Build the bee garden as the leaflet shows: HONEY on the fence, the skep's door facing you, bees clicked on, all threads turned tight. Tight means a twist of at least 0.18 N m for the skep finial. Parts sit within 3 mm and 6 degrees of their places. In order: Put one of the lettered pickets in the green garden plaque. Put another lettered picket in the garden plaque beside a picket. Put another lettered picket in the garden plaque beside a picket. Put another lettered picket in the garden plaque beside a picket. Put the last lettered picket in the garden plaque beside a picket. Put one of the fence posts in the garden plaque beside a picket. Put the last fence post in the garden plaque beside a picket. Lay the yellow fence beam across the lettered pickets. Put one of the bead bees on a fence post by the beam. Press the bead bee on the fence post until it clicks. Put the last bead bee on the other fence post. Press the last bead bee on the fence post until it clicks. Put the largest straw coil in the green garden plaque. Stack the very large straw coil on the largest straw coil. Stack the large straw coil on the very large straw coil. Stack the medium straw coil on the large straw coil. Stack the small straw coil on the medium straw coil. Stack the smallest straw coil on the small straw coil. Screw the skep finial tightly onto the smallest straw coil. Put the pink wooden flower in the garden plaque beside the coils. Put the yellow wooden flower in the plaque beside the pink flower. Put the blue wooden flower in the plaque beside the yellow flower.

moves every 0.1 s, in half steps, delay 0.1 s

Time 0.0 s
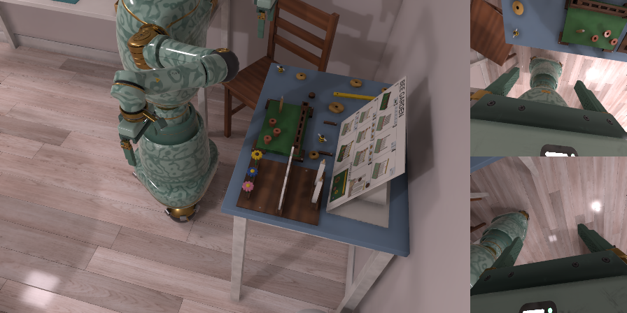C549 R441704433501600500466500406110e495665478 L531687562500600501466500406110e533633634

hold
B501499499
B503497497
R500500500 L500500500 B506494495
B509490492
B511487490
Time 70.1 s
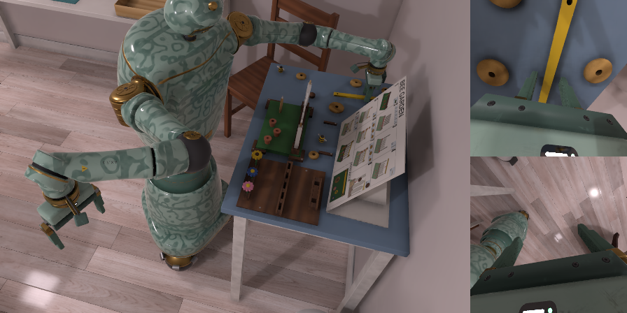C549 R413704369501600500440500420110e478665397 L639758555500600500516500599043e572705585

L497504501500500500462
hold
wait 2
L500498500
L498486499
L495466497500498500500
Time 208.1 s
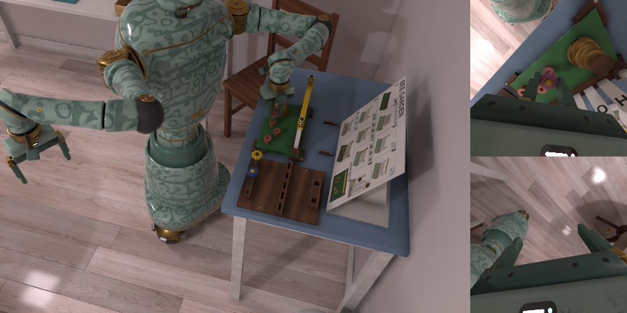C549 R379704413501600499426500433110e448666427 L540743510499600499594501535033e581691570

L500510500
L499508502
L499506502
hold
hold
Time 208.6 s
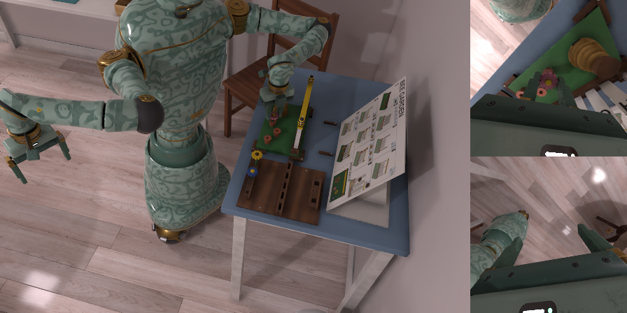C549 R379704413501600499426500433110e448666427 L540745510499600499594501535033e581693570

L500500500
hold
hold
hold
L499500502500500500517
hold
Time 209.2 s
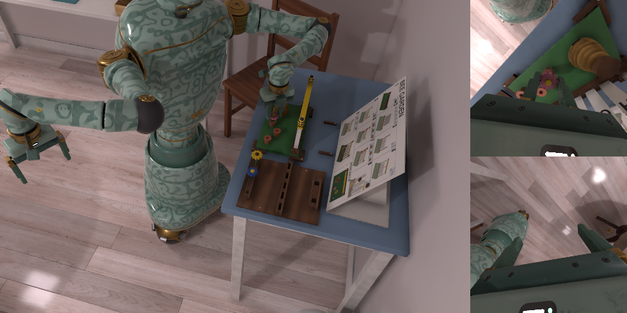C549 R379704413501600499426500433110e448666427 L540745510499600499594501535035e581693570

hold
L500498500
L500494500
L498484499
L497466494
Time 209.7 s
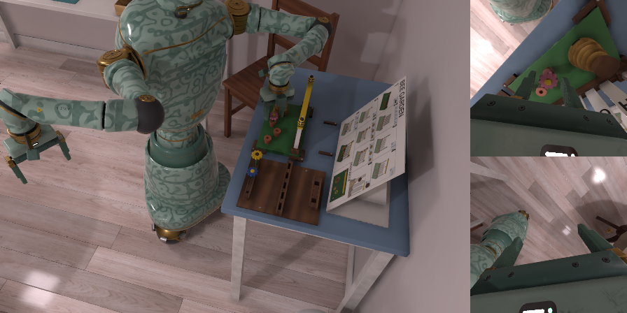C549 R379704413501600499426500433110e448666427 L540745510499600499594501535050e581693570

L492446477
L484438454500500500503
L474448428
L468462411
L465470404501500498500
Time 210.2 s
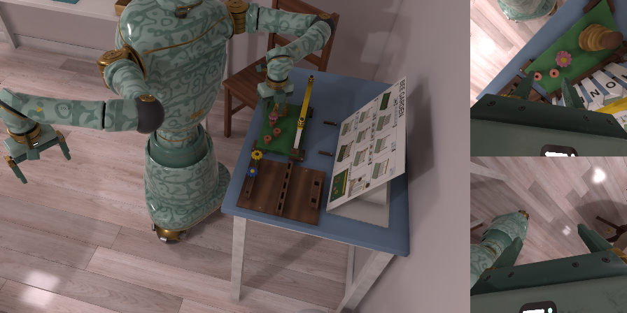C549 R379704413501600499426500433110e448666427 L536731497499600499594501535053e580683558

L462472400
L462474400
L466478405498500499503
L469490416
L476508433
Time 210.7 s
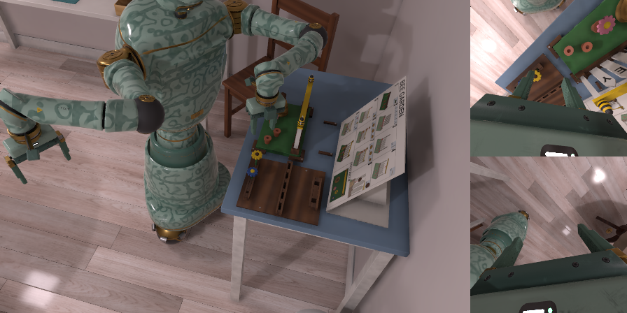C549 R379704413500600499426500433110e448666427 L526724471500600501594500535056e568677532

L485530457
L493542475
L497534489
L498522499
hold
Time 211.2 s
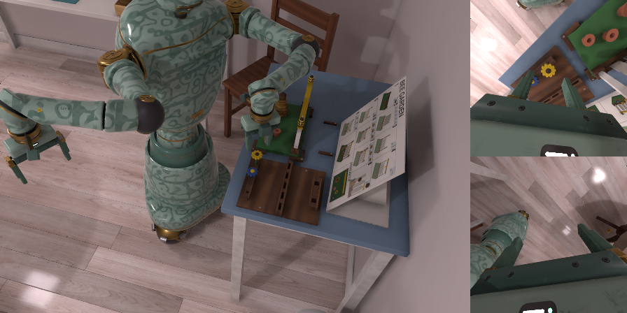C549 R379704413501600499426500433110e448666427 L523732462500600500594500535056e561682523

hold
hold
L500506500
L500514500
L500524500
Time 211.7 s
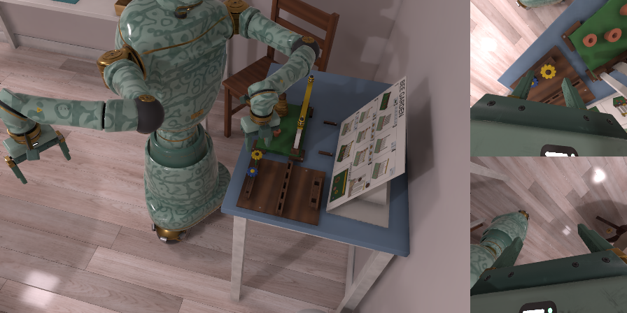C549 R379704413501600499426500433110e448666427 L523734462500600500594500535056e561684523

L500532500
L500536500
L500532500
L499524502
L499514502500500500487
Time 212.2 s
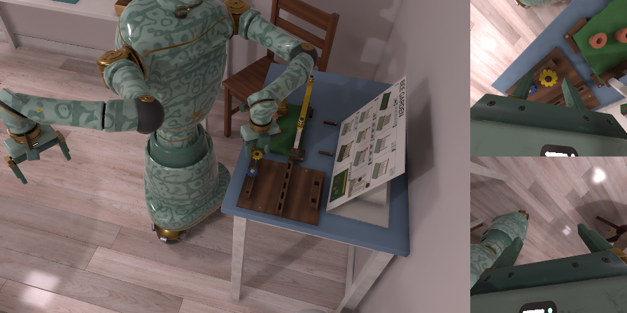C549 R379704413501600499426500433110e448666427 L523742462500600500594500535056e561690523

L500506500
L500502500
hold
L501498503500500500460
L501498503500500500460
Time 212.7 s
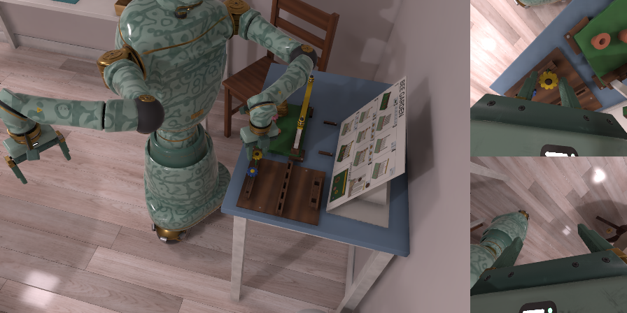C549 R379704413501600499426500433110e448666427 L523744462500600500594500535034e561691523

L500498500500500500490
L500500500500500500490
L499498502500500500490
L499484502
L501468503
L504452509
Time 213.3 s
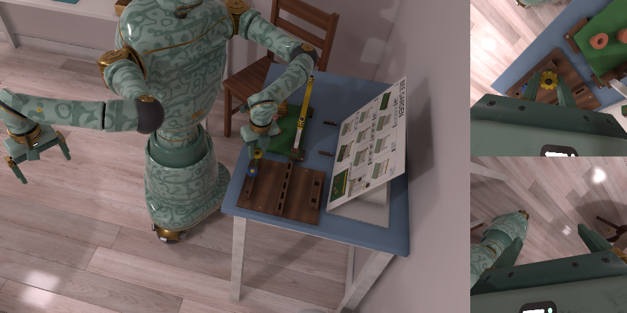C549 R379704413501600499426500433110e448666427 L523742462500600500594500535033e561690523

L511440522
L525442546
L540452571
L550466590
L554476599
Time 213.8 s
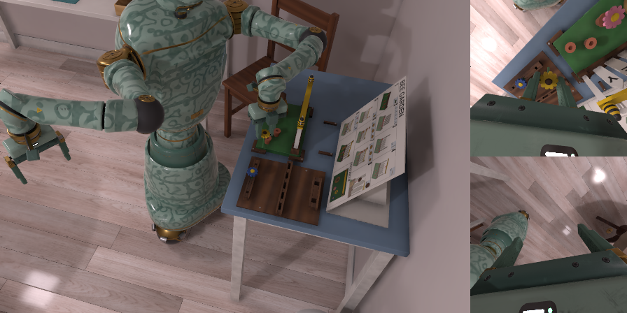C549 R379704413501600500426500433110e448666427 L530728474500600499594500535033e568680532

L552486596
L548496587
L534518565
L521536544
L512536523
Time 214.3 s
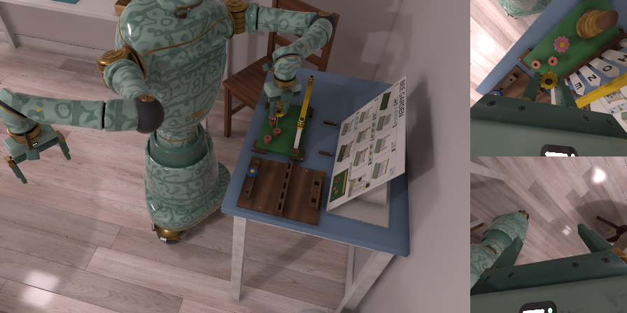C549 R379704413501600499426500433110e448666427 L542728496500600500594500535033e579680556

L504526509
L501514503
hold
hold
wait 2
L500502500
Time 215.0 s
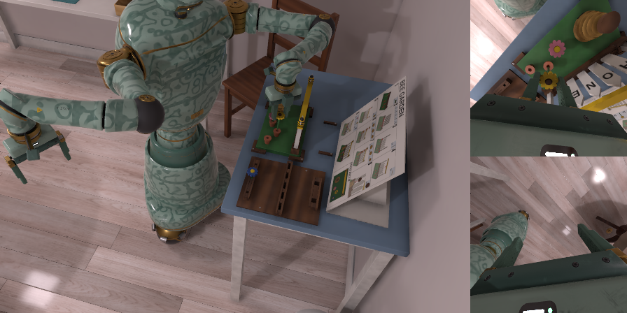C549 R379704413501600499426500433110e448666427 L543733498500600500594500535033e580684559

L500506500
L499508502
L499510502
L499510502
L499508502
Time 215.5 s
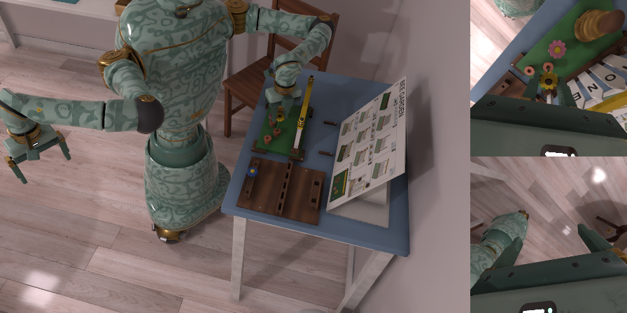C549 R379704413501600499426500433110e448666427 L543735498500600500594500535033e580685559

L500508500
L500508500
L500510500
L499510502
L499508502
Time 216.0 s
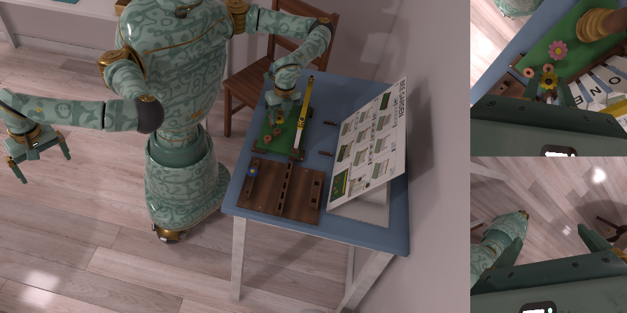C549 R379704413501600499426500433110e448666427 L543738498500600500594500535033e580687559

L500508500
L500510500
L500510500
L500508500
L499506502
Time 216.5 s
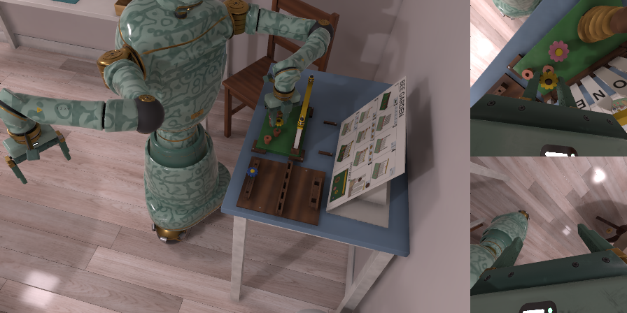C549 R379704413501600499426500433110e448666427 L543741497500600500594500535033e580689560

hold
hold
hold
L500502500500500500517
hold
hold
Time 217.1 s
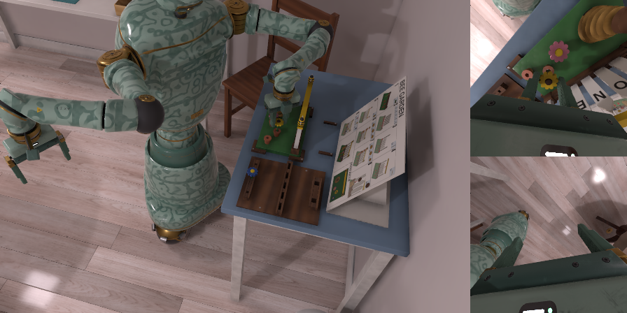C549 R379704413501600499426500433110e448666427 L543741497500600500594500535049e580690560

hold
L499490502
L498476499
L494460490500504500500
L485446473500510500500
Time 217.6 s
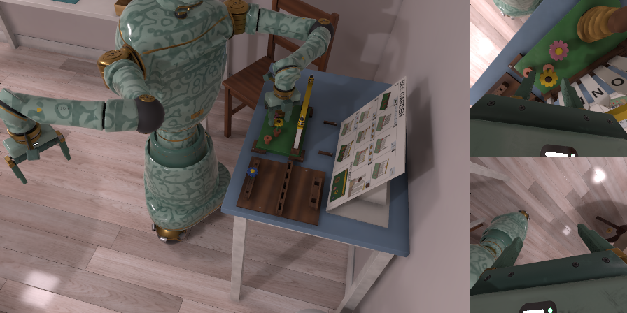C549 R379704413501600499426500433110e448666427 L543738497500600500594500535050e580688559

L474450449500518500503
L461468423500528500500
L455482405500534500500e458504400
L451488399500536500500
L448490397497538501500
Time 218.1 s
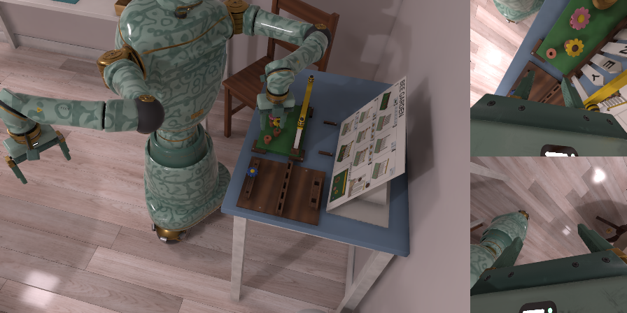C549 R379704413500600499426500433110e448666427 L534729478500600501599500511053e574683541

L448490397497538501500
L452496402498536499503
L459504415498532499500
L468522434497524501500
L480542459496514500500
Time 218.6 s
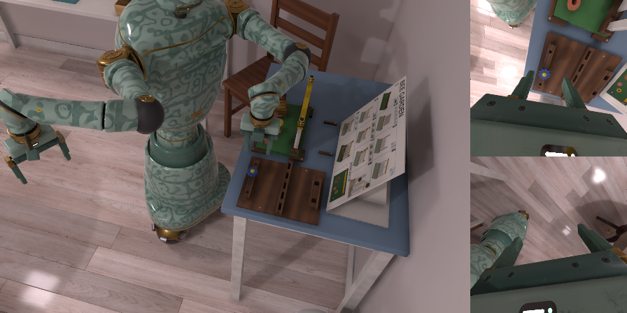C549 R379704413501600499426500433110e448666427 L521728452499600502598501478056e554685516

L489546478496508500500
L496536491
L498520499
hold
hold
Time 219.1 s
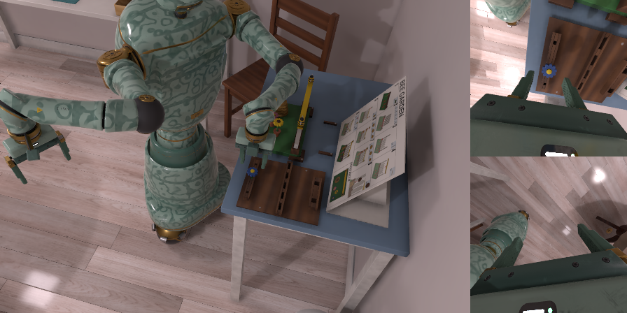C549 R379704413501600499426500433110e448666427 L519737447499600500596501473056e548693513

hold
L500506500
L500514500
L502524501
L502532501
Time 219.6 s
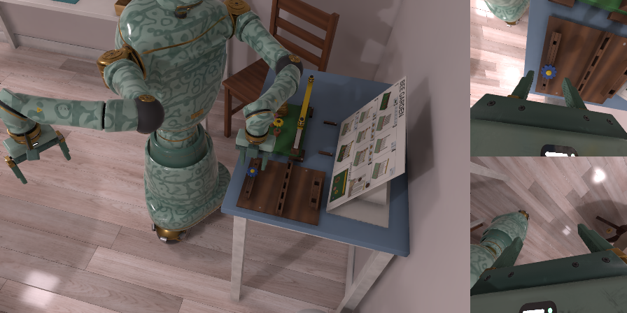C549 R379704413501600499426500433110e448666427 L519739447499600500596501473056e548694513

L500536500
L499534502
L499524502
L499514502500500500487
L499506502
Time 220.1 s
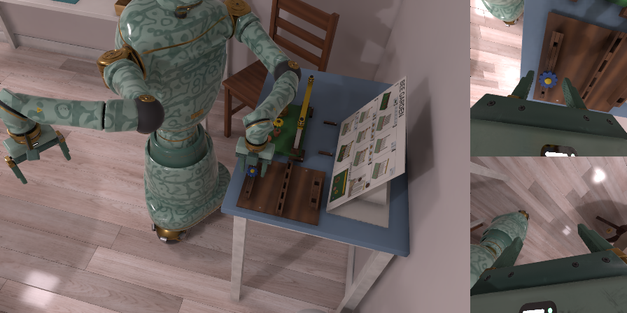C549 R379704413501600499426500433110e448666427 L519748447499600500596501473051e548700514

L500502500500500500460
L500500500500500500460
L499500502500500500490
L499500502500500500490
L499498502500500500490
L499486502
L501468503
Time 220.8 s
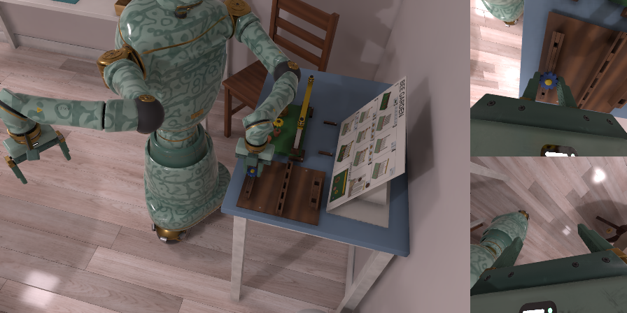C549 R379704413501600499426500433110e448666427 L519748447499600500596501473033e547700514

L505448512
L509436526
L520442555
L531456584
L539468602
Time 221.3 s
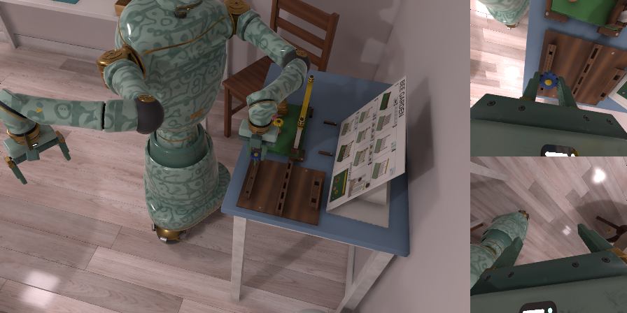C549 R379704413501600500426500433110e448666427 L523734456499600499596500473033e554692517

L539476609
L538484607
L534494598
L526518577
L517538551503500499500
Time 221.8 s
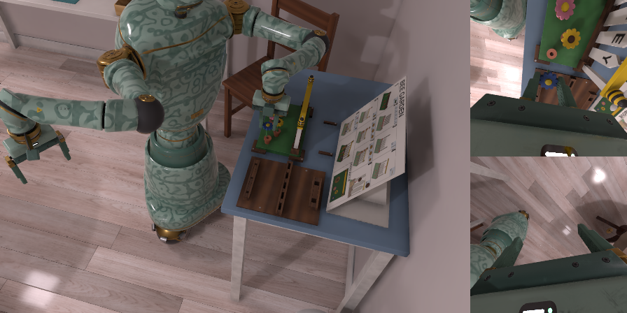C549 R379704413501600500426500433110e448666427 L533730483499600499596500473033e573688540

L509536526
L503526511
L500514504
hold
hold
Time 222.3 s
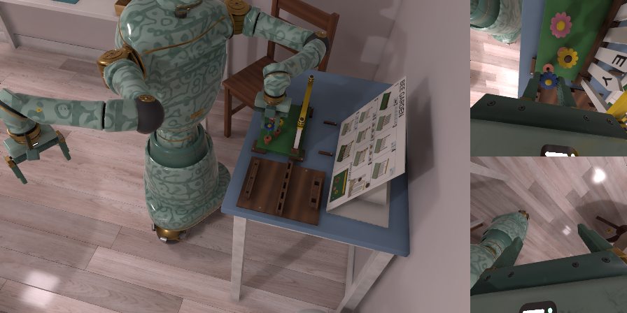C549 R379704413501600499426500433110e448666427 L534737488500600500596501473033e576694547

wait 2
L499502502
L499506502
L500510500
L500510500
L499508502
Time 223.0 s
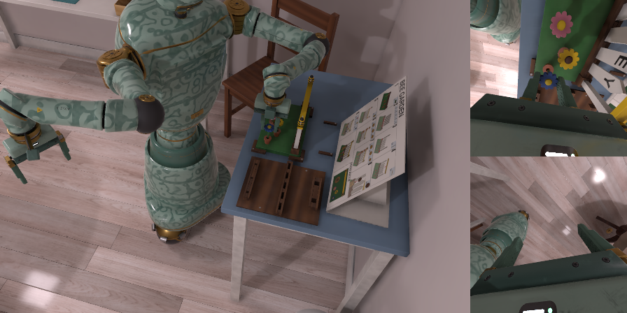C549 R379704413501600499426500433110e448666427 L534739488500600500596501473033e575695547

L499508502
L499508502
L500508500
L500508500
L500510500
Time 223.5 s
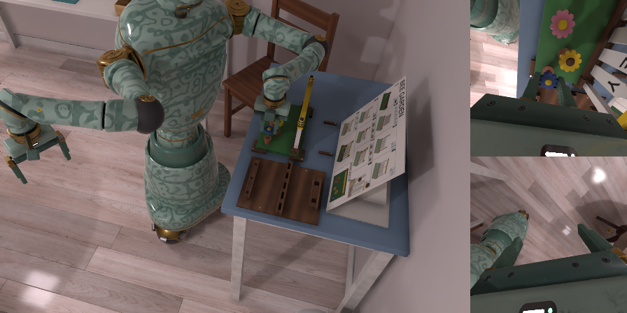C549 R379704413501600499426500433110e448666427 L534742488499600500596501473033e575697547

L500510500
L500508500
L499508502
L499510502
L500510500
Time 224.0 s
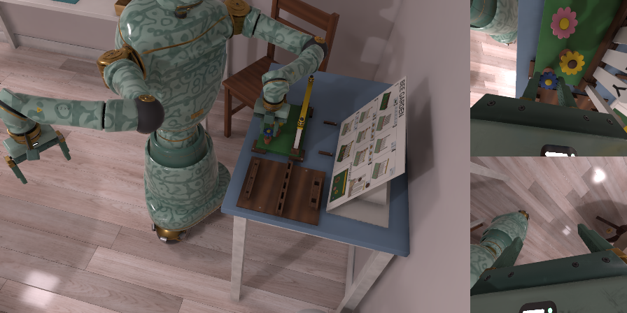C549 R379704413501600499426500433110e448666427 L534744488500600500596501473033e575699547

L500506500
hold
hold
L500500500
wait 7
L500500500500500500517
hold
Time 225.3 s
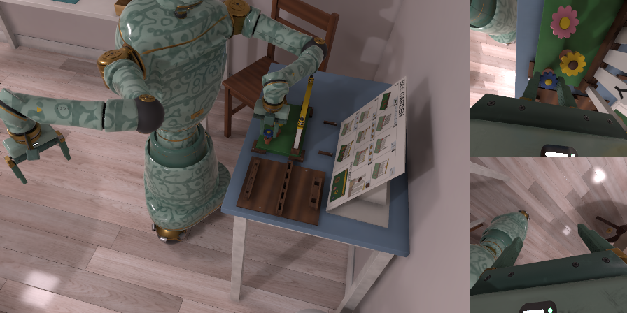C549 R379704413501600499426500433110e448666427 L534745488499600500596501473033e575700547

hold
L499490502
L501478503500500500504
L504458509
L510432519500500500506
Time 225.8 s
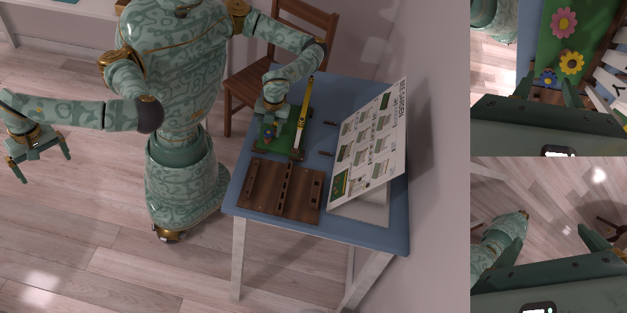C549 R379704413501600499426500433110e448666427 L535743488499600500596501473054e575698547

L521422537
L534424558500500500505
L541430569
L540436571502500501504
L535444564
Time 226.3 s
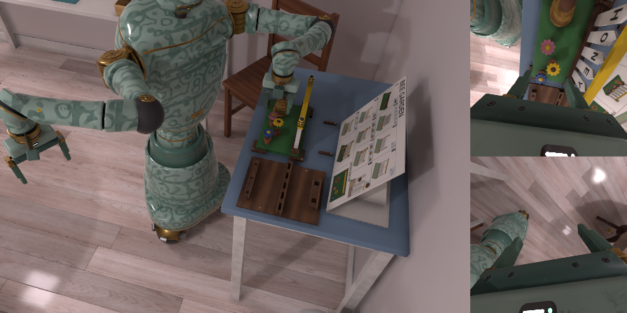C549 R379704413501600499426500433110e448666427 L542724500500600499596500473065e580683560

L529454551
L521468537
L514480524
L507490513
hold
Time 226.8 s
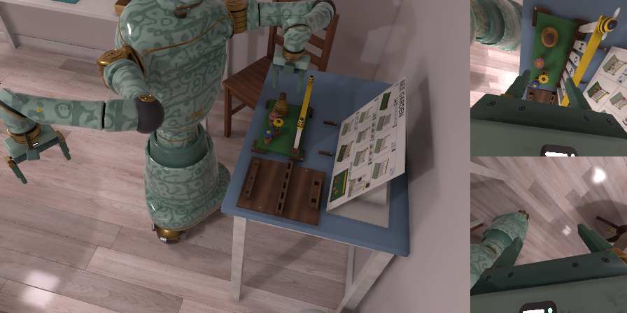C549 R379704413501600499426500433110e448666427 L549713512499600500596501473069e582676574

hold
L499498497
L493494487
L484488471
L473478441
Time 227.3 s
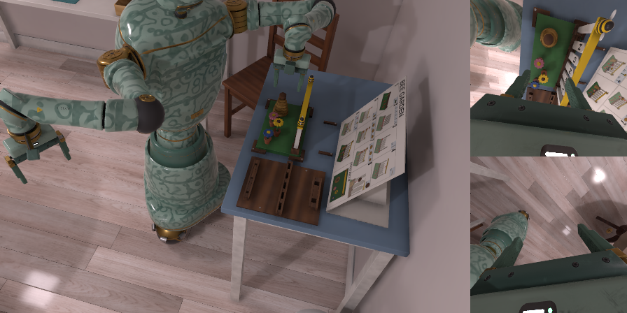C549 R379704413501600499426500433110e448666427 L548712512499600500596501473069e581675573

L462468417498500499500
L455464405
L455464405
L459468417
L467476433
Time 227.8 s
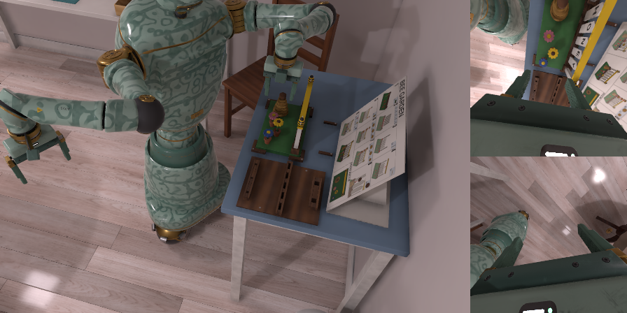C549 R379704413500600499426500433110e448666427 L538704490500600501596501473069e575667549

L477484455
L487490474
L495494488
hold
hold
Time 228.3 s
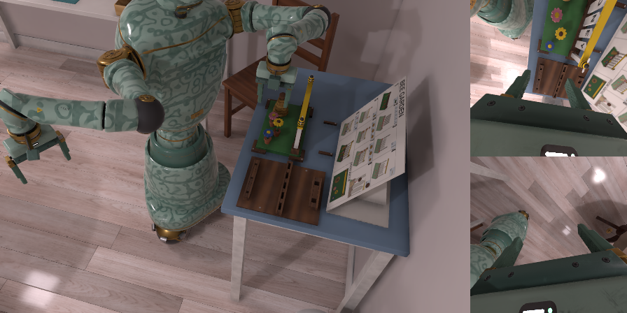C549 R379704413501600499426500433110e448666427 L533700478500600500596500473069e569664538

hold
hold
hold
hold
hold
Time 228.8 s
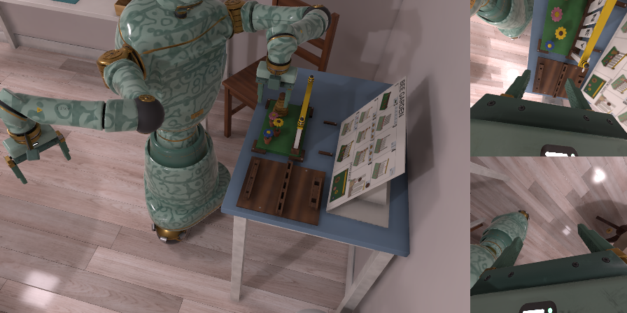C549 R379704413501600499426500433110e448666427 L533700478500600500596500473069e569664538

hold
hold
hold
hold
hold
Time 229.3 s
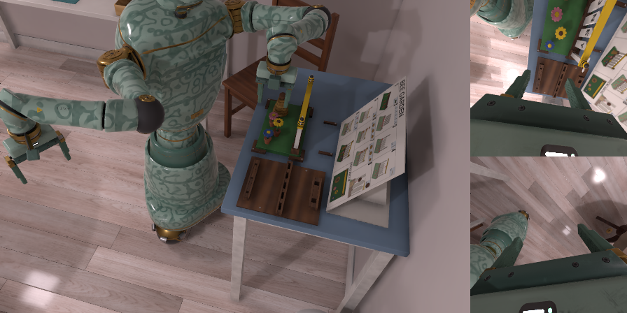C549 R379704413501600499426500433110e448666427 L533700478500600500596500473069e569664538

done
